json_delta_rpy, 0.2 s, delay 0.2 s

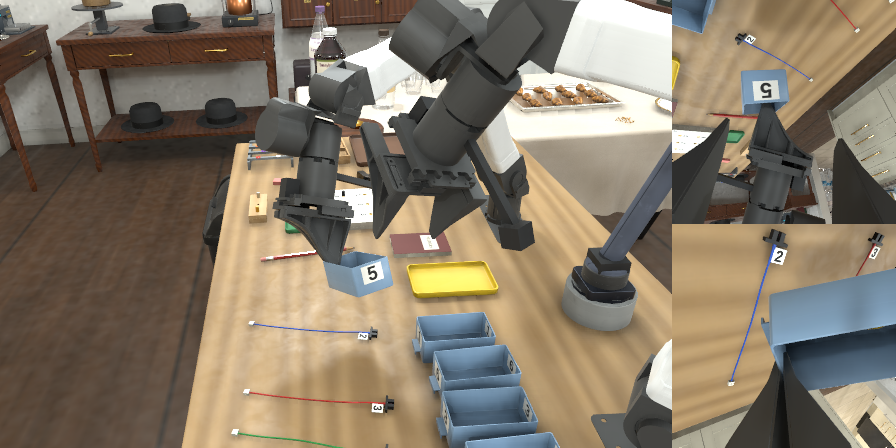R 402 0 105, 15 51 -85, -39 82 42, 1. L 318 139 242, 41 -34 -85, 88 38 27, 75. Camera 402 673 558, 0 -87 -50, -100 2 -3

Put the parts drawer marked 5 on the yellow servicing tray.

{"right": {"position": {"x": 0.0, "y": 0.2, "z": 0.0}, "grip": 0.00}, "left": {"position": {"x": 1.3, "y": -4.1, "z": -0.4}, "rotation": {"roll": -0.8, "pitch": -0.3, "yaw": -1.1}}}
